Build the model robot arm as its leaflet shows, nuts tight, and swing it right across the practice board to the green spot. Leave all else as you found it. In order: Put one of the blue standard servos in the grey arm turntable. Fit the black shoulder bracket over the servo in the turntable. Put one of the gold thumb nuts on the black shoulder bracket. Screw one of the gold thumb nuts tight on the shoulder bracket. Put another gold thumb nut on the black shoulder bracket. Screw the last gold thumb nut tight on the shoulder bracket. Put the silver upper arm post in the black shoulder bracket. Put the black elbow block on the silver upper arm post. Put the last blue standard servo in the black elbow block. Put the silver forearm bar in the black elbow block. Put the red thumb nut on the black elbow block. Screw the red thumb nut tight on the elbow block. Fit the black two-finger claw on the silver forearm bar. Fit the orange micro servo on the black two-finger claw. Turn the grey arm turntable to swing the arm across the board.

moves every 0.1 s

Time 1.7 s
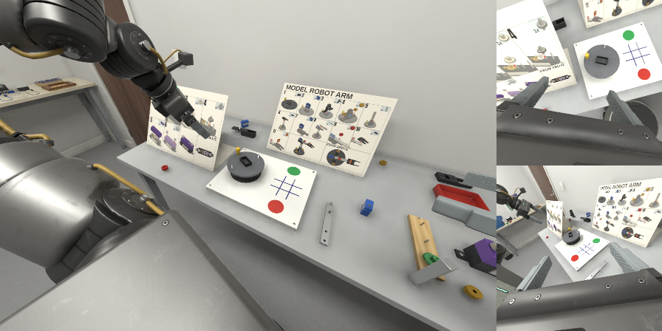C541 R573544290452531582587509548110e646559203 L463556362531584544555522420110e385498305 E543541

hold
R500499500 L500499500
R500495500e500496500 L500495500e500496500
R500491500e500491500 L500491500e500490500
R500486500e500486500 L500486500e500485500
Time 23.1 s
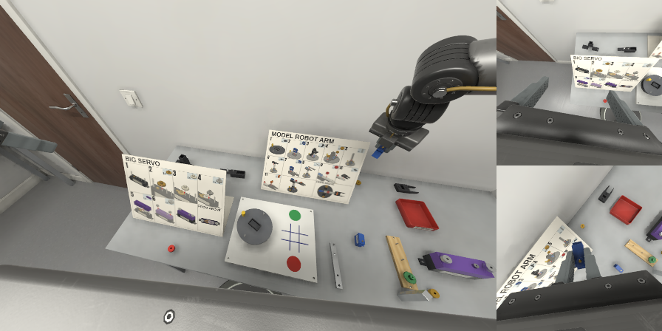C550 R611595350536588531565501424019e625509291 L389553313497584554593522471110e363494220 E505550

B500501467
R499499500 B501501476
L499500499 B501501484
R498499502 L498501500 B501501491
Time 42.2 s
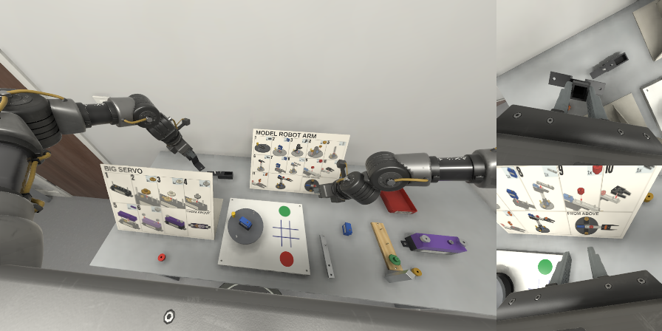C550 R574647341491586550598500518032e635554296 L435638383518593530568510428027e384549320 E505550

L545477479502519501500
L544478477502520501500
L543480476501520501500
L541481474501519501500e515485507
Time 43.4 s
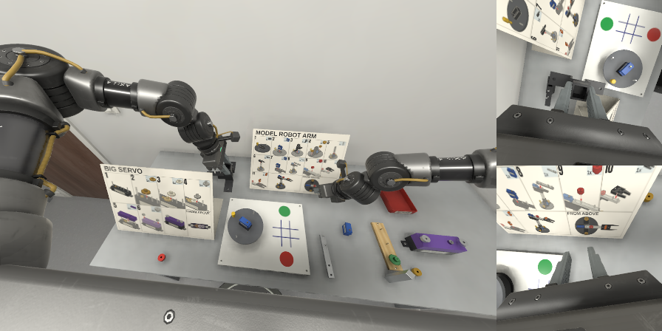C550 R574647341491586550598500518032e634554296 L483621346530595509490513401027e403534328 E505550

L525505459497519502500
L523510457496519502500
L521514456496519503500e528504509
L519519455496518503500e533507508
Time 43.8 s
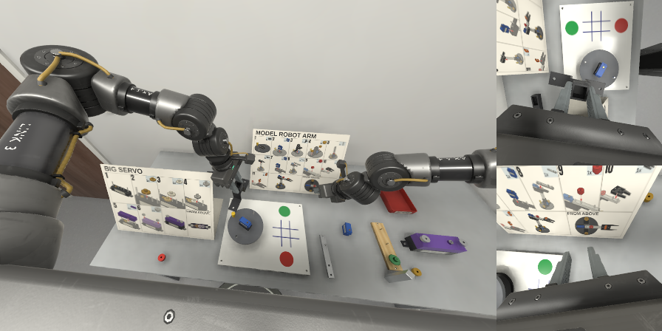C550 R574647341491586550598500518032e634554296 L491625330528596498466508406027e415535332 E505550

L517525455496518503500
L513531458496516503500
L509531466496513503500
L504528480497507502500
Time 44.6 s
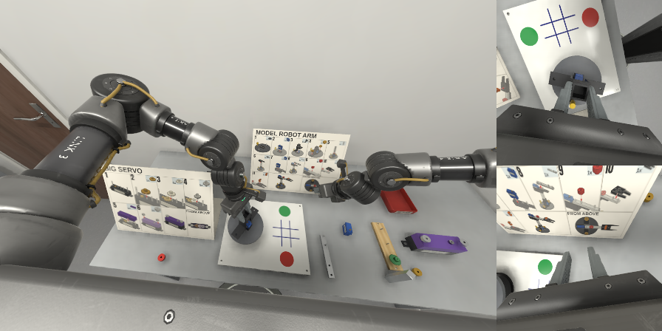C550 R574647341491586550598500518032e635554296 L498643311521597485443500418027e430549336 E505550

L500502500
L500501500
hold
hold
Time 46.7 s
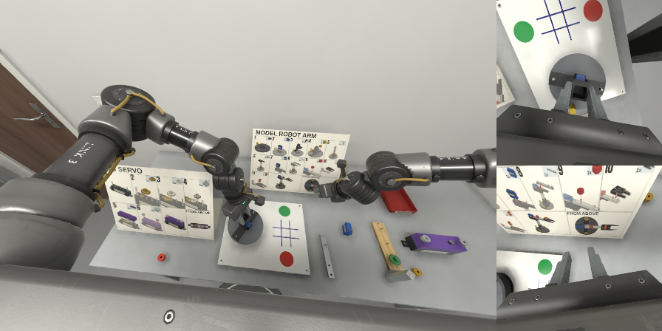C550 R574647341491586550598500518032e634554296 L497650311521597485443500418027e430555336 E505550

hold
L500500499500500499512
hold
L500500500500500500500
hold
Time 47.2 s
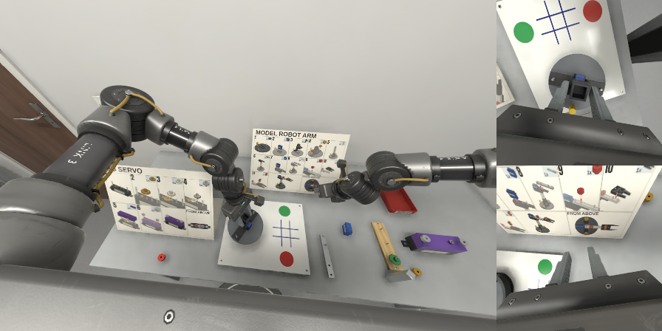C550 R574647341491586550598500518032e634554296 L497650311522596485443500418039e430555336 E505550

hold
hold
R514504488501505499500 L499486501500499500500
R529508476502511499504 L498472503500497499500
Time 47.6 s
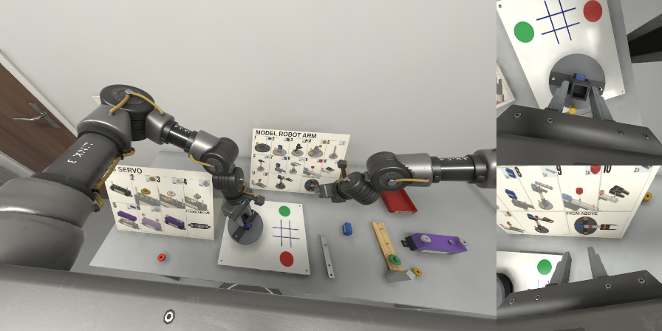C550 R576647340493586550599500515032e636554294 L497648311522596485443500418039e430553335 E505550

R539510469502515499500 L496469508500491498500e482476499
R542511466502517499504 L494473513500485497500e476481497
R541510467501518498500 L492478517499482496500e471486496
R539509468499519499500e516510473 L492482517499481495500
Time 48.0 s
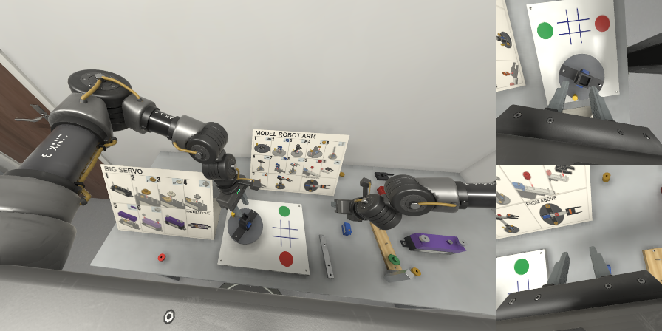C550 R593653327506585552600498491038e644559283 L495638317528595489460502409039e420546335 E505550

R538507471498519500500 L493483517499481495500
R539507470497518500504 L493485515499482496500
R538506470495518501500 L495484514500482496500
R537506470494518502500 L495485513500481495500
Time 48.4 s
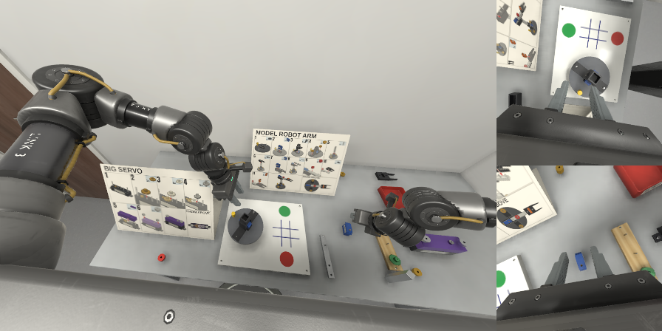C550 R609655314519587545594498465042e651559272 L492630323536593497486503401039e410543332 E505550

R536506471494518503500 L494486514500481495500
R534506472493517504504e514500464 L493487514500482496500
R533505472492516505500e513499462 L494486513500482496500
R534506471492516506500e511495464 L495485513500481496500
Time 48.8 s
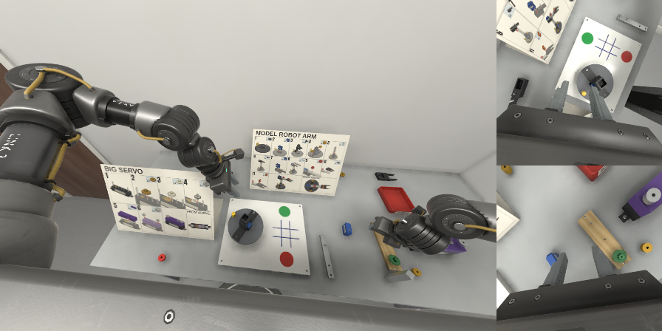C550 R624658302523592531582498443046e657559257 L490625329542591508514503401039e403541329 E505550

R533507471492515507500 L495485513500481496500
R532507471492515508500 L494484514500481496500
R531507471492514509500 L494481515501481496500e493483495
R531509471492514509500 L493480515501482497500
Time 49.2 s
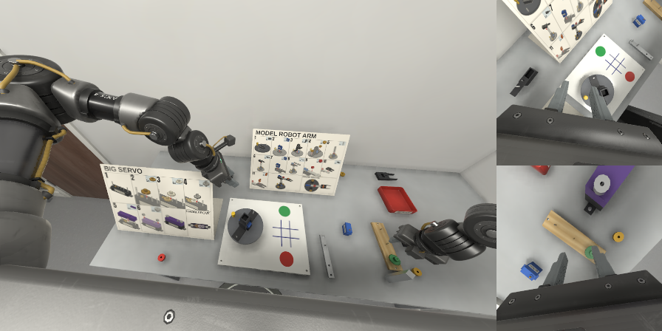C550 R638660290517597515568499427046e660556241 L487617335543588520541501409039e399536327 E505550

R531510471493514510500 L492479516501484498500
R530512471493513511500 L492481516500487498500
R525515475494511510500 L495488511500492499500
R520516480495508508500 L497495505
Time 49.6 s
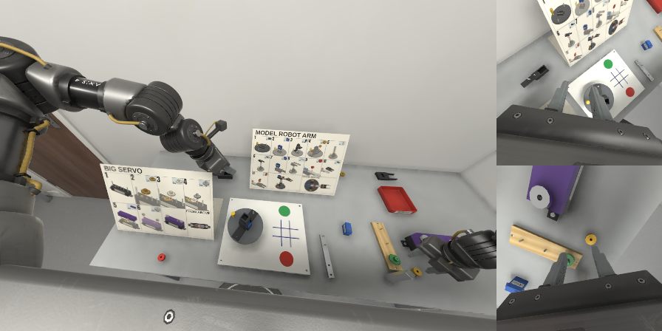C550 R649665279505600504554500416046e660556232 L484610340541587529557500418039e397530325 E505550

R511514489497505504500
R504511496
R500507499
R499504500
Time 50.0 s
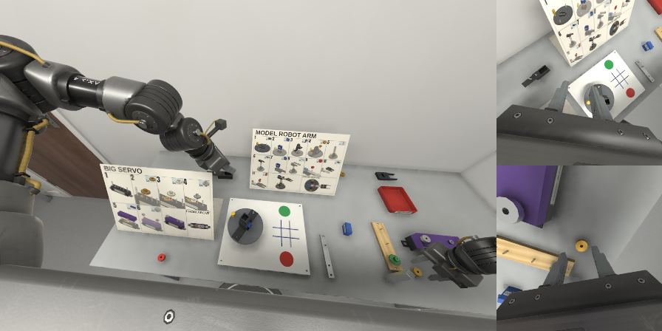C550 R653670275500600500549500413046e660557232 L484609341541587529558500418039e397530325 E505550

hold
hold
R500500500
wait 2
R501502499500499500500
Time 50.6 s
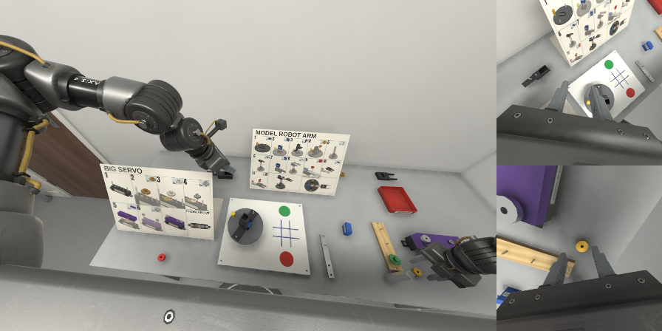C550 R653671275500600500549500413046e661557233 L484609341541587529558500418039e397530325 E505550

R503504498
R504505497500499501500
R503505498
R502506499500499500500
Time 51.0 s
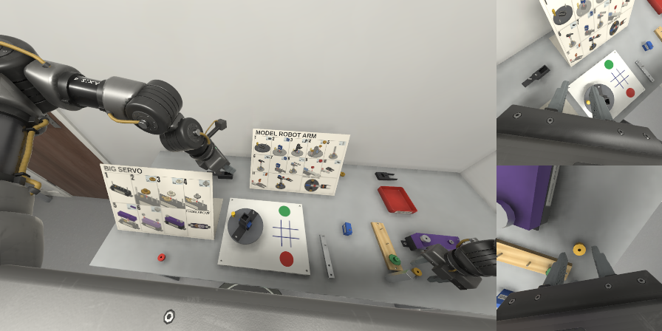C550 R654673274499600500550500414046e660557233 L484609341541587529558500418039e397530325 E505550

R500508500
R500510500
R500510499
R500509500
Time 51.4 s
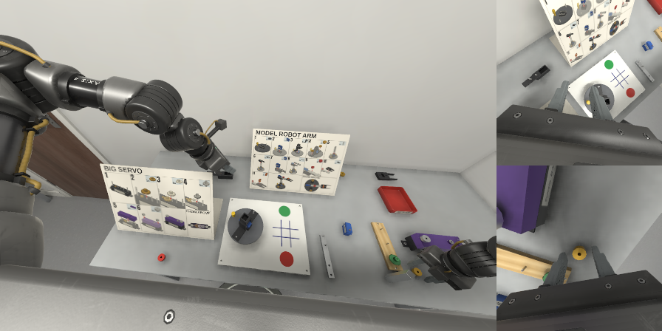C550 R655677274500600500551500414046e660559236 L484609341541587529558500418039e397530325 E505550

R500508500
R500505500
hold
hold
R500499500500500500460
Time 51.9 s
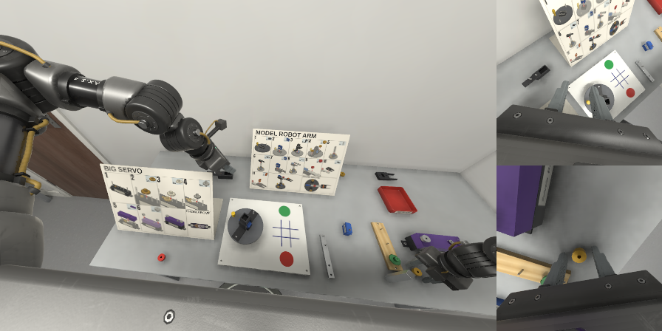C550 R655679274500600500551500414046e660560238 L484609341541587529558500418039e397530325 E505550

R500499500500500500460
R500500500500500500460
R500500500500500500460
R500500500500500500471
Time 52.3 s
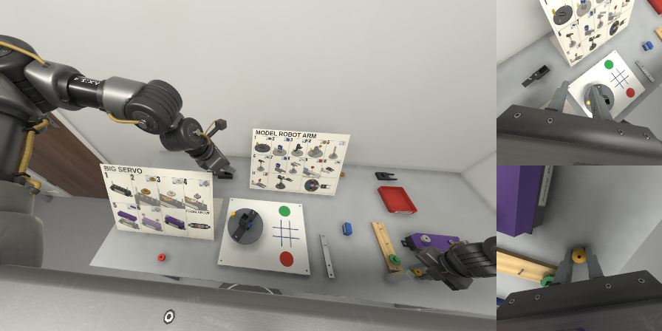C550 R655679274500600500551500414024e660560238 L484609341541587529558500418039e397530325 E505550

hold
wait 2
R499486500 L500484500
R498472501 L500468500
R493462506500497500500 L500463499
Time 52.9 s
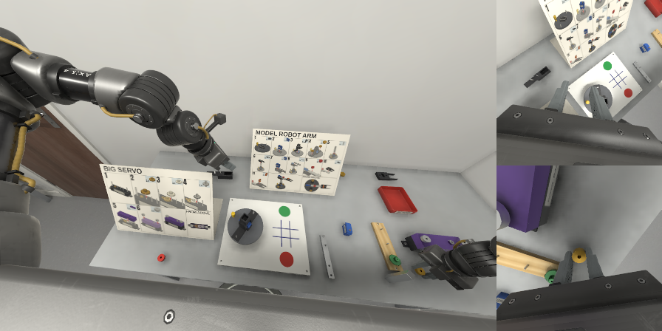C550 R654675274500600500551500414024e660557233 L484605341541587529558500418039e397525323 E505550

R488459512500493500500 L500469498500500499500
R486458524500489500500 L500482500
R487462533499488500500 L499495501
R491468541499489500500
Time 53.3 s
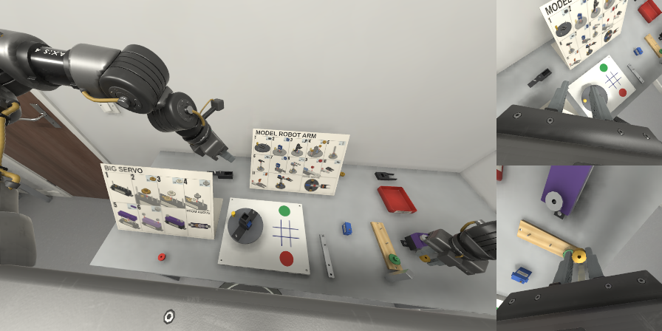C550 R649657284500600501562501422024e661555233 L484594341541586529558500418039e396520322 E505550

R495475543499490500500
R497482538500493500500
R498488529500495500500
R499493516 L500499499
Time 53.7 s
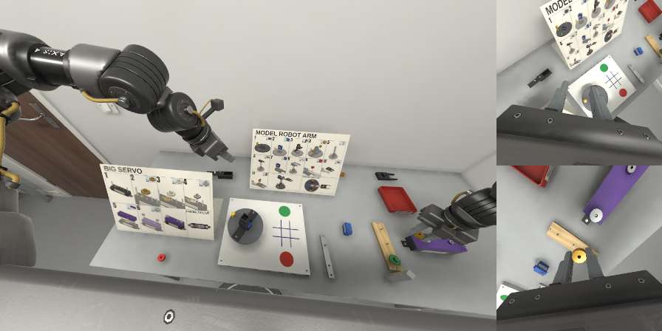C550 R647648299500600500570500429024e660554245 L484595341541586529558500418039e396520321 E505550

hold
R500500500
L500500500
B500500501
B500500509
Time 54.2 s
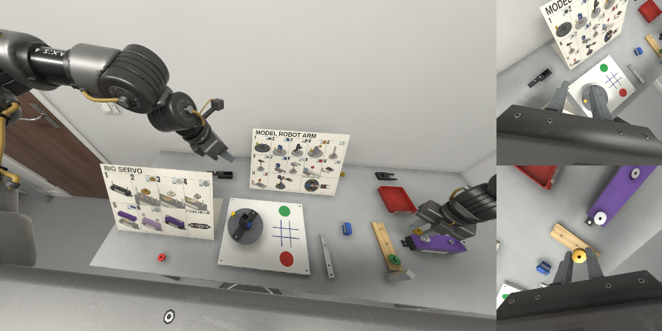C550 R647648300500600500571500429024e659554247 L484594341541586529558500418039e396520321 E505550

B500500524
R499499501 L498500500 B500500541
R497499502 L497500500500499500500 B500500554
B500500564
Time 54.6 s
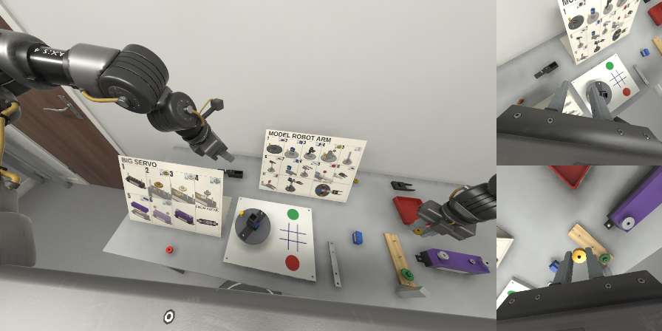C550 R647648301499600500571501429024e658554250 L484594341541586529558500418039e393520319 E505550

R498499501 L498500500 B500500570
B500500570
B500500565
B500500558
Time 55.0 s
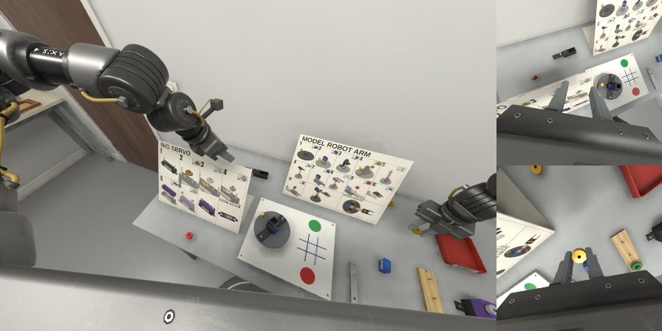C550 R647648301500600500571500429024e659554251 L484595341541586529558500419039e393520318 E505550

B500500543
R501500499 B500500527
L502500499 B500500511
R503501498 L503500499
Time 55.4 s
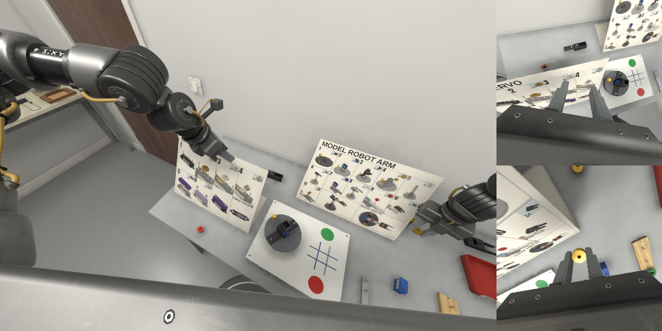C550 R647648301500600500571500429024e660554247 L484595341541586529558500419039e396520321 E505550

R502501498
hold
R499499500
hold
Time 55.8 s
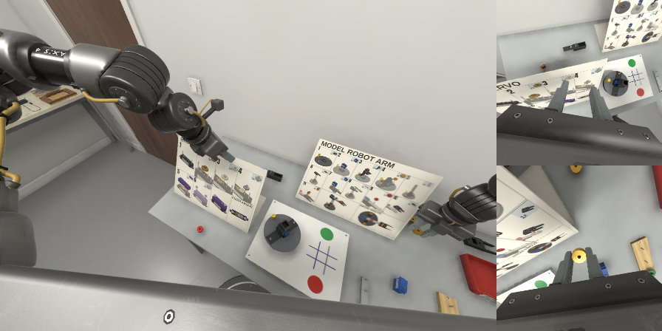C550 R647648300500600500571500429024e659554247 L484595341541586529558500419039e396520321 E505550

hold
hold
R498500500500498500500
R486499502501489499500
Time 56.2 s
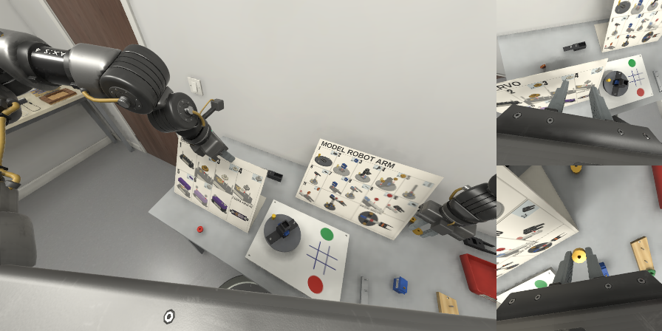C550 R647648300500600500571500429024e659554247 L484595341541586529558500419039e396520321 E505550

R472497505502480497500
R467497507503475495500
R467499507504472494500
R468500507504471494500
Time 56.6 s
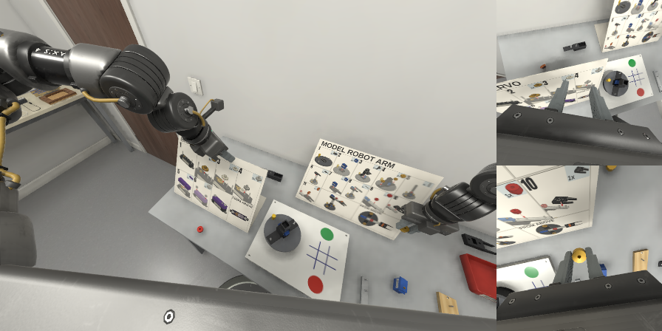C550 R635647303505600505591497458024e659554251 L484595341541586529558500419039e396520321 E505550

R471500507504472495500
R472501507503473495500
R472501507503472494500
R472500507502472494500e493501523
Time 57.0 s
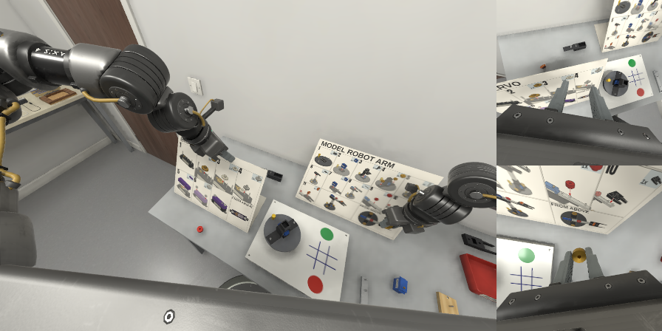C550 R623647306510599513599490498024e656556259 L484595341541586529558500419039e396520321 E505550

R472500506502472494500e492499524
R473500506501473495500
R473500506500472495500
R473500506500472495500
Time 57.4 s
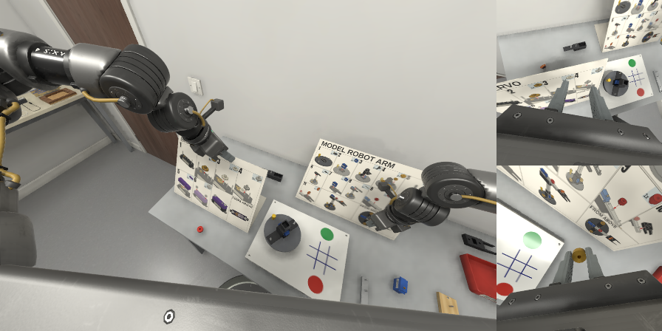C550 R611647308511597519591482538024e653556269 L484595341541586529558500419039e396520321 E505550

R473501505500472495500
R472501505499472495500
R472500505499472495500e482495530
R472500505499472495500e481492531
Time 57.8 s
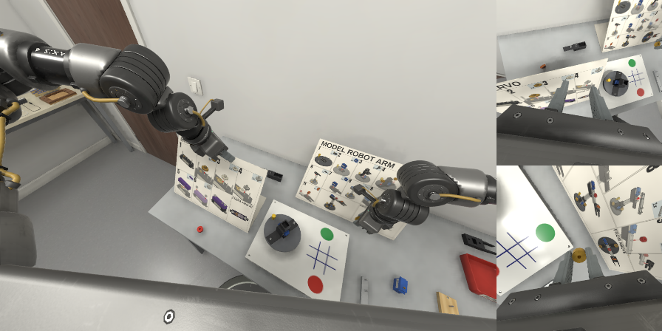C550 R599648310510597523566476571024e646557280 L484595341541586529558500419039e396520321 E505550

R472500505498472495500
R471501504497472496500
R471502503497472496500
R471502503497472497500
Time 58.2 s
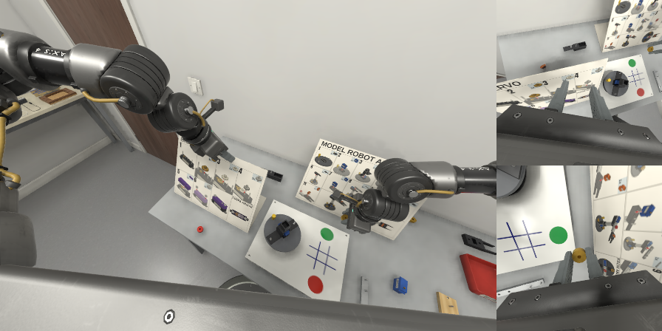C550 R589648312507597524535475590024e638557292 L484595341541586529558500419039e396520321 E505550

R471501503497472497500e478495524
R471501502496472497500e474489526
R470501502496472497500
R469502501495472497500
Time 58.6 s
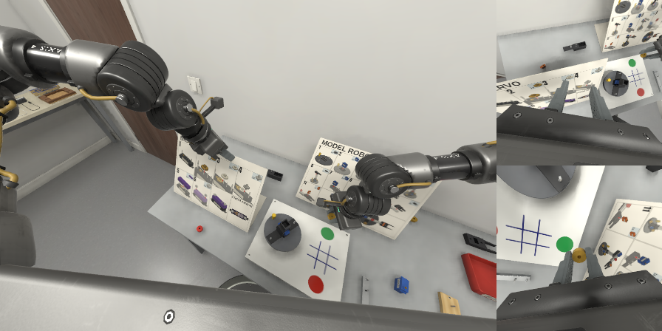C550 R575647313502598520489480597024e628553302 L484593341541586529558500419039e396519321 E505550

R470502501495472497500
R470504500495472497500
R469503500494472498500
R467503500494472498500
